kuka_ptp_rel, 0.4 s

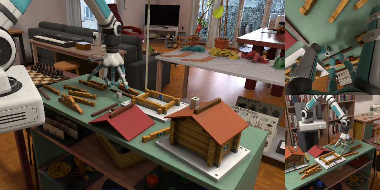R joints -32 40 96 0 46 7, 535 298 67, -2 -2 -100, 90 43 -3, 25, tips 0 -21 147, 113 -37 129, 12 17 147, -12 17 147, -112 -36 130. Torso joints 722. Base. Camera 87 -694 470, 49 78 -39, 85 -52 3

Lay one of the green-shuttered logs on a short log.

PTP_REL {A1 -9.89, A2 -0.68, A3 2.66, A4 0.12, A5 -2.69, A6 8.10}
GRIP(25.8)
